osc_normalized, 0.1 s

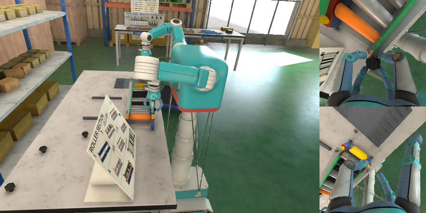R 273 -421 1068, 0 1 -100, -99 12 0, 32, tips 0 -23 123, 92 0 112, 0 23 123, -94 0 111. L 262 124 983, 0 0 -100, -20 -98 0, 38, tips 0 26 123, 26 0 123, 0 -26 123, -26 0 123. Base. Camera 386 1143 1586, -14 -86 -49, -99 12 6

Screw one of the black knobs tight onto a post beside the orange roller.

[0.000, 0.000, 0.000, 0.000, 0.000, 0.000, 0.49, 0.000, 0.000, 0.000, 0.000, 0.000, 0.000, 0.000, 0.000, 0.000, 0.000, 0.000, 0.000, 0.002, 0.002, -0.003, -0.001, 0.000, 0.331, 0.38, 0.000, 0.000, 0.000, 0.000, 0.000, 0.000, 0.000, 0.000, 0.000, 0.000, 0.000, 0.000, 0.000, 0.000, 0.000]
